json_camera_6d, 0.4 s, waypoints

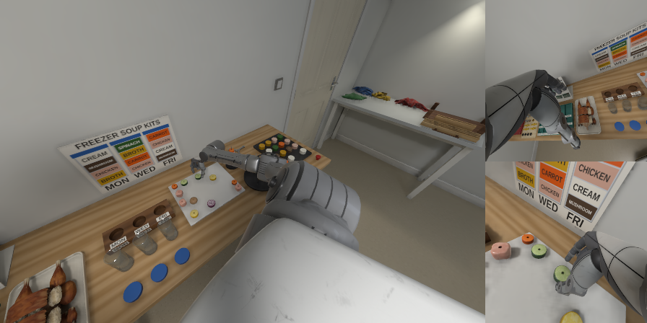R -270 72 970, -16 86 48, -83 -38 41, 33, tips 13 17 134, 16 85 135, 7 47 80, -11 44 71. L -419 74 108, 0 73 68, 86 35 -37, 104, tips 9 10 133, 25 -112 135, 6 -113 135, -11 -113 131. Base. Head -59 43. Camera 765, 0 -73 -68
{"right": {"position": [-0.270, 0.072, 0.970], "rotation": [-0.536, 0.327, -0.778, -0.828, -0.383, 0.410], "gripper": 0.033, "thumb": [0.013, 0.017, 0.134], "index": [0.016, 0.085, 0.135], "middle": [0.007, 0.047, 0.080], "ring": [-0.011, 0.044, 0.071]}, "left": {"position": [-0.419, 0.074, 0.108], "rotation": [0.512, -0.586, 0.628, 0.859, 0.351, -0.373], "gripper": 0.104, "thumb": [0.009, 0.010, 0.133], "index": [0.025, -0.112, 0.135], "middle": [0.006, -0.113, 0.135], "ring": [-0.011, -0.113, 0.131]}, "base": [0.000, 0.000, 0.000], "head": [-1.032, 0.751]}

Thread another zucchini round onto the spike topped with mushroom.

{"right": {"position": [-0.269, 0.078, 0.976], "rotation": [-0.537, 0.327, -0.778, -0.827, -0.384, 0.410], "gripper": 0.033, "thumb": [0.013, 0.017, 0.134], "index": [0.016, 0.084, 0.135], "middle": [0.007, 0.047, 0.080], "ring": [-0.011, 0.044, 0.070]}, "left": {"position": [-0.419, 0.074, 0.108], "rotation": [0.512, -0.587, 0.627, 0.859, 0.351, -0.373], "gripper": 0.104, "thumb": [0.009, 0.010, 0.133], "index": [0.025, -0.112, 0.135], "middle": [0.006, -0.113, 0.135], "ring": [-0.011, -0.113, 0.131]}, "base": [0.000, 0.000, 0.000], "head": [-1.032, 0.751]}
